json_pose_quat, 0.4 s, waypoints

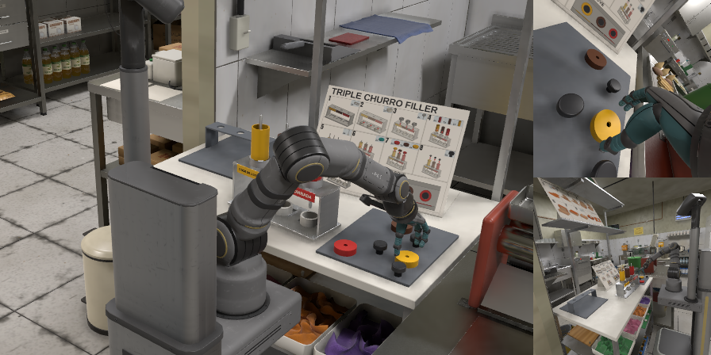R 438 -221 51, 0 1 -100, 96 -26 0, 66, tips 13 0 105, 20 78 106, 6 79 105. Base. Camera -981 -808 890, 74 53 -41, 59 -81 3
{"arm": {"position": [0.438, -0.221, 0.051], "rotation": [0.002, -0.795, -0.606, -0.001], "gripper": 0.066, "thumb": [0.013, 0.000, 0.105], "index": [0.020, 0.078, 0.106], "middle": [0.006, 0.079, 0.105]}, "base": [0.000, 0.000, 0.000]}

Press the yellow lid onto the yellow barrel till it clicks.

{"arm": {"position": [0.438, -0.222, 0.035], "thumb": [0.012, 0.000, 0.105], "index": [0.020, 0.079, 0.106]}}
